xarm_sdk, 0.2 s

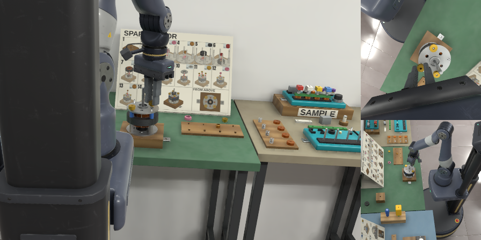R 302 -149 139, 0 0 -100, 68 73 0, 18. Base. Camera -681 -148 491, 92 -8 -38, -6 -100 7
arm.set_servo_cartesian([302.3, -148.6, 139.1, 179.9, 0.0, 137.1])
arm.set_gripper_position(136)
base.move(0.0, 0.0, 0.0)

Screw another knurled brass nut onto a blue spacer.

arm.set_servo_cartesian([302.4, -148.4, 133.9, 179.8, 0.0, 137.0])
arm.set_gripper_position(1)
